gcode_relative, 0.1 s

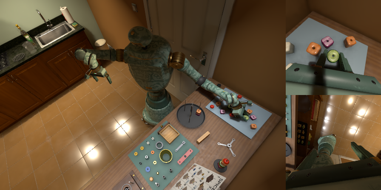R 365 -240 1241, 0 0 -100, 0 -100 0, 110. L 234 783 889, 19 68 -71, 96 -27 0, 37. Base. Camera 885 408 1980, -50 -34 -80, -33 93 -19

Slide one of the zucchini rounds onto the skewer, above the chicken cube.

T2 G91 G1 X-0.1 Y0.2 Z1.9 A0.0 B0.0 C0.0 S33.5
